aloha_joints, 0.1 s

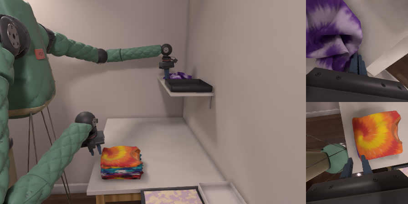R joints 5 40 -57 138 -155 81 -19, 358 -31 935, 15 37 -92, 99 -5 14, 26. L joints 63 58 -56 81 72 -95 130, 864 582 1196, 7 3 -100, -92 -39 -7, 2. Torso joints 920. Base. Camera 442 -1033 1472, 19 94 -27, 98 -19 2
[1.107, 1.016, -0.978, 1.409, 1.251, -1.654, 2.266, 0.02, 0.095, 0.691, -0.995, 2.409, -2.700, 1.413, -0.339, 0.23, 0.920, 0.000, 0.000, 0.000]

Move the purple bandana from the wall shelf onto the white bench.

[1.117, 1.028, -0.977, 1.430, 1.261, -1.666, 2.277, 0.03, 0.094, 0.692, -0.995, 2.409, -2.701, 1.411, -0.339, 0.23, 0.920, 0.000, 0.000, 0.000]
